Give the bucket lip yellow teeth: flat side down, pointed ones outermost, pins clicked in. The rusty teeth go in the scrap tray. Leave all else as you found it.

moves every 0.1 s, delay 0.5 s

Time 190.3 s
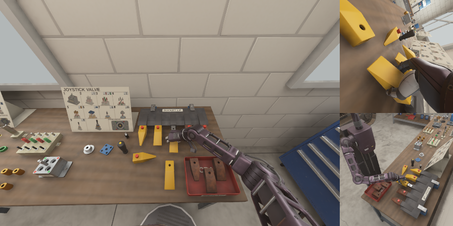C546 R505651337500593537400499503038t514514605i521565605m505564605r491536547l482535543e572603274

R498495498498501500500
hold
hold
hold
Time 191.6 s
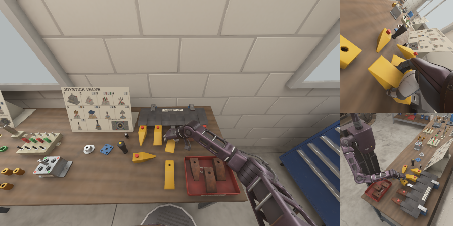C546 R503648335505598517402501522038t513514605i521565605m505565605r491536547l482535543e569602277

R498495507499499500500
R498495504500499500500
R499496502
R501499501
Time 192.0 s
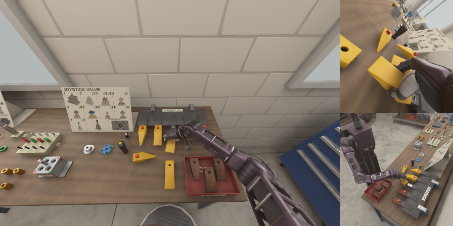C546 R502648336505599516402502520038t512514605i521565605m505565605r491536547l482535543e567601279

R504502500502498500500
R506504498506494499500
R506503497510491498500
R504502498510490499500
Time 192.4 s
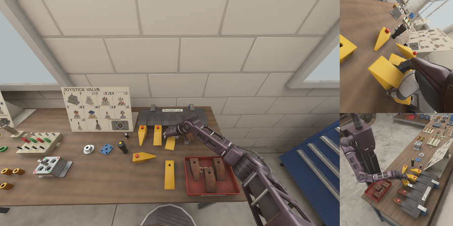C546 R502647339505599515402502518038t513514605i521565605m504564605r491536547l482535543e566600280

R502501500509490500500
R501500502508492500500
R500498503506494500500
R499497501504497500500
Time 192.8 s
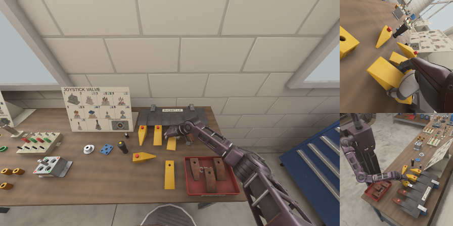C546 R504649339504598519401502514038t512514605i521565605m504565605r491536547l482535543e567600279

hold
hold
hold
hold
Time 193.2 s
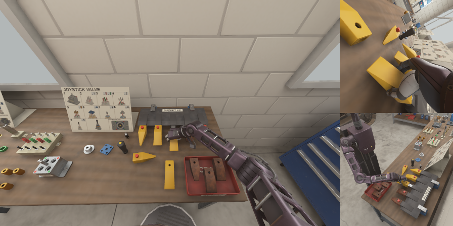C546 R506651341501594533400501501038t512514605i521565605m504565605r491536547l482535543e569602277

R498496498500499500500
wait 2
R498496506500500500500i497476493
R498496513
R498496517
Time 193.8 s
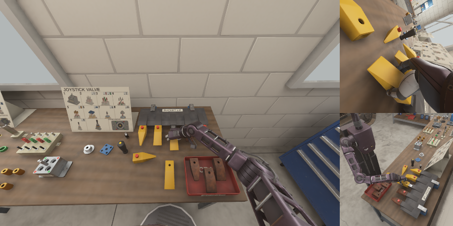C546 R506651341501593536400501498038t512514605i521565605m504565605r491536547l482535543e569602276

R498497516
R499496513
R499499509t501534488i498482496m501483494
R499499503t500512498i499494499m501494499
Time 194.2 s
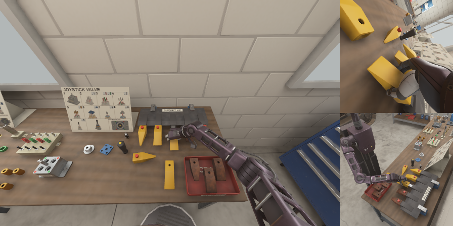C546 R505651342500593536400501498038t513514605i521565605m504565605r491536547l482535543e568601277

R499499500t499499500i500501500m499501500
Rt499497500i500503500m499503500
Rt498496499i500505500m499505500
Rt498487499i499513500m500513500r500499503l500500501
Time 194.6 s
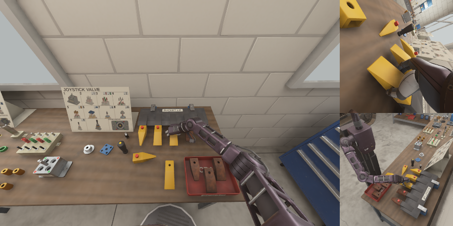C546 R505651349500593536400501498038t513514605i520565605m504564605r491536547l482535543e563600281

Rt499490499i499508500m500509500l500498504
Rt500496500i499502500m500503500r500499506l500499503
Rt500502501
R500500499l501499503
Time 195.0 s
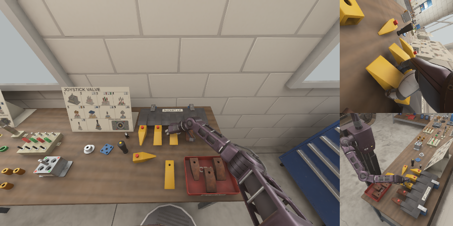C546 R505651351500593536400501498044t514510605i521567605m505567605r491536547l482535543e562599282

R501501499t500502500r500500502
hold
Rr500500501l500500501
Rl500500501
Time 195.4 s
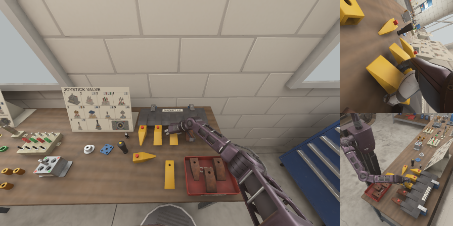C546 R505651351500593536400501498062t513501604i520575606m505576606r491534552l481534546e562599282

Rr500499501
R499495500
R499487500
R499478501
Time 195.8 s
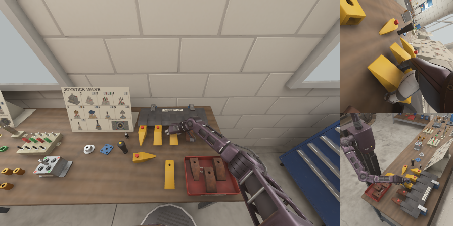C546 R506651350500593536400501498058t513504604i520574606m505575606r491534555l482532549e563599282

R499471503e508485507
R499470504
R499477504
R499484504
R498492501
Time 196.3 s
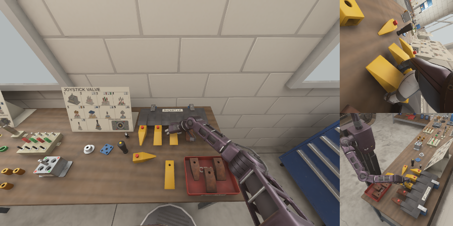C546 R506648351500593536400501498058t513504604i520574606m505575606r491533556l482532550e564598283

hold
hold
R499500500
hold
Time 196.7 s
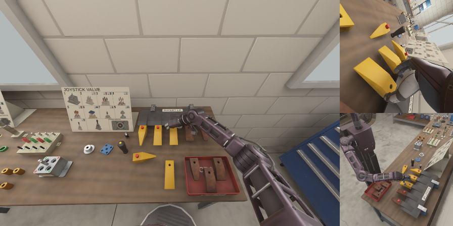C546 R506637353500593536400501498058t513504604i520574606m505575606r491533556l482532550e566592285

hold
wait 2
R499499499
hold
R499499500
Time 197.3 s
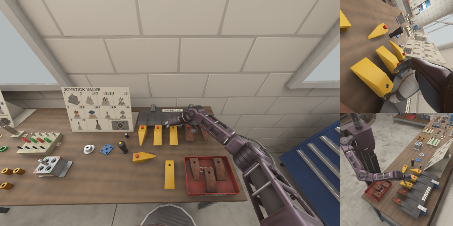C546 R506636353500593536400501498058t513504604i520574606m505575606r491533556l482532550e566592286

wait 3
R499499499t500499500i500502500m500497499
Rt500495500i498507500m499484493
Rt500490500i495511499m500466476
Rt500488499i494511498m501468463
Rt500491499i495507498m502482470
hold
Rm500498494
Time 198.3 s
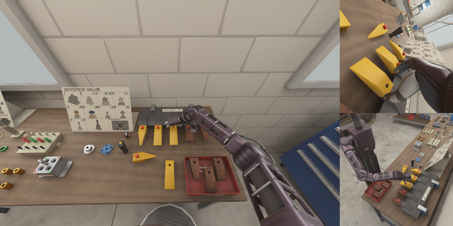C546 R506636353500593536400501498058t513503604i520576606m505572605r491533556l482532550e566592286

Rm500500496
Rm500500497
hold
hold
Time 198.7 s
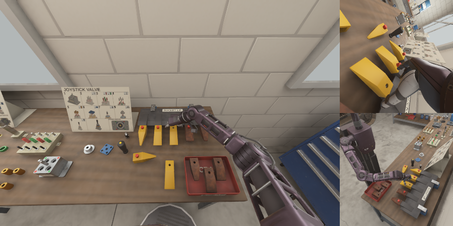C546 R506636353500593536400501498059t513491604i514588604m505537570r491533556l482532550e566592286

R509499501t500503501i500495501
R521499504t500511501i500483501
R533499506499501501500i500484501
R541499507t500512500i500487500
R540500508499501500500t500511500i500487501
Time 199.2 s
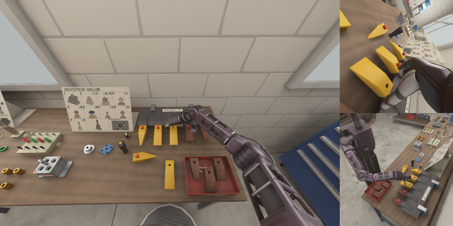C546 R506636353500593536400501498060t513490603i512589604m505536563r491533556l482532550e566592286

R534502507t500512500i500488500
R522509504t500512500i500495500
R511515501t500502500i500493500
R502515500500500500500t500502500i500495500
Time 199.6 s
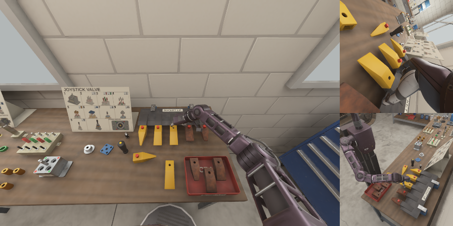C546 R517635355499594535400500498042t513500605i512572605m505536563r491533556l482532550e571591284

R499512500t500503500i500494500
R499507499i500494500
Rt500505500i501494500
R499500499t500505500i501493500
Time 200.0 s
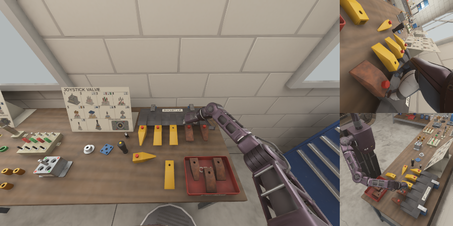C546 R529637358500594535400500499024t513513605i513561605m505536563r491533556l482532550e573591283

Rt500506500i501496500
Rt500506500i500498499
Rt500506500i500499499
Rt500506500
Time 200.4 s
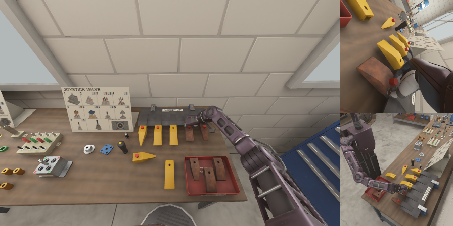C546 R530643358499594534400500499017t513516605i513555606m505536563r491533556l482532550e571592283

Rt500506500
Rt500506500
Rt501510497i502489497m500500499
Rt504527487i506471486m500500498r500500498l501501498
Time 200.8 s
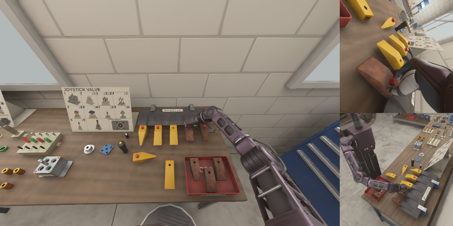C546 R530643358499594535400500499009t513523605i513552606m505536563r491533556l482532550e571592283

Rt507540474i510459472m500500497
Rt508543469i511457466m500500497r500500497l501500498
Rt507541472i510459470m500500497l500500498
R498500499t505534480i508463477m500500497r500500498
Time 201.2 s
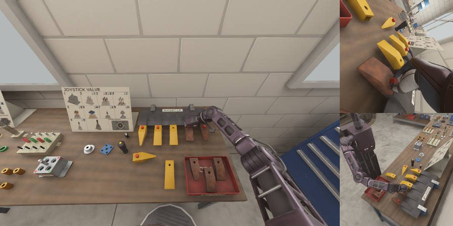C546 R530643358500594535400500499004t512528605i513553606m505536562r491533555l482532550e571592283

Rt504528485i507466481r500500498l500500498
Rt505532481i508462477m500500497r500500498l501501498
Rt506537477i509460473r500500498
Rt507541472i510458469m500500498r500500498l500501498
Rt508542470i511457467m500500498r500501498
